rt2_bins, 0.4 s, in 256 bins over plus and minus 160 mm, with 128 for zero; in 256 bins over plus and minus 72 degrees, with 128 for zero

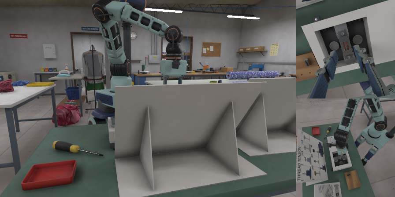R 483 -57 145, 0 0 -100, -49 -87 1, 43. Base. Camera 960 -654 318, -71 68 -20, 69 72 0

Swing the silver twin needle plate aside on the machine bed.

0 128 128 105 128 128 128 175 128 128 128
